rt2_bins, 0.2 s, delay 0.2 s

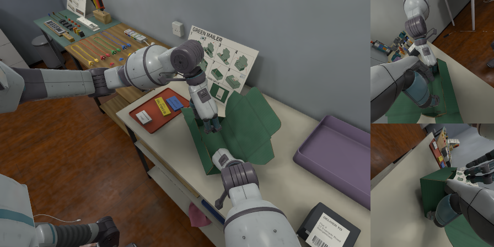R 633 -132 52, 53 -4 -84, 7 100 -1, 2, tips 24 46 151, 30 73 153, 5 65 152. L 612 23 189, 13 19 -97, 5 98 19, 48, tips 22 -24 153, 30 -91 154, 6 -93 154. Base. Camera 295 -381 778, 33 57 -75, 81 -58 -7

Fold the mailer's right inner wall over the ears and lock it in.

0 124 129 125 130 109 139 255 128 129 128 128 127 128 128 127 128 132 105 120 134 133 129 143 128 128 128 128 128 128 128 128 128 128 128 128
